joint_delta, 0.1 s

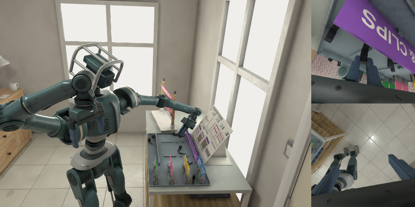R joints 166 57 -128 97 -50 115 -145, 333 -338 509, 1 0 -100, 0 -100 0, 110. L joints 41 70 -53 40 -76 109 29, 297 577 72, -32 -56 -76, 89 -46 -3, 15. Torso joints 490. Base. Camera 886 -804 933, -47 79 -38, 85 52 3

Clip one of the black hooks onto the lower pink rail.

L460564513609545457627485 B500500500
